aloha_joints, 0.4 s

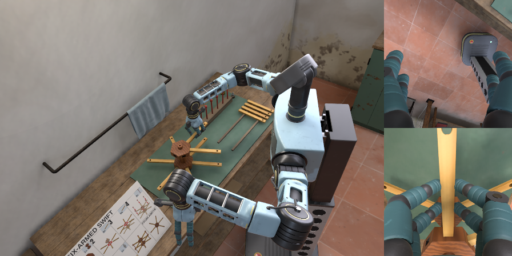R joints 70 47 -80 91 77 -86 -108, 507 -226 179, 0 0 -100, -88 48 0, 11, tips 19 -14 130, 19 13 130, -19 14 130, -19 -14 130. L joints 2 121 14 98 -57 99 -76, 390 419 482, 0 0 -100, 0 -100 0, 112, tips 19 66 131, 19 -66 131, -19 -66 131, -19 66 131. Torso joints 786. Base. Camera 199 839 1404, 20 -65 -73, -98 -17 -11
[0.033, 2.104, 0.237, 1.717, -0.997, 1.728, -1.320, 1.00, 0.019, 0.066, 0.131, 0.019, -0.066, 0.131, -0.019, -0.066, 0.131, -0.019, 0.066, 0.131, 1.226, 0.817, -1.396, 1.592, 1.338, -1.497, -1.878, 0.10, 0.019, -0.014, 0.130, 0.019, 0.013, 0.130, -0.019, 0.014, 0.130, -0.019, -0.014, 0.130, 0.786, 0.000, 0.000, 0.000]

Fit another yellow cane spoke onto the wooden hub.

[0.035, 2.103, 0.236, 1.718, -0.997, 1.729, -1.320, 1.00, 0.019, 0.066, 0.131, 0.019, -0.066, 0.131, -0.019, -0.066, 0.131, -0.019, 0.066, 0.131, 1.220, 0.772, -1.391, 1.598, 1.325, -1.513, -1.717, 0.00, 0.019, 0.007, 0.119, 0.019, -0.019, 0.109, -0.019, -0.018, 0.110, -0.019, 0.019, 0.110, 0.787, 0.000, 0.000, 0.000]
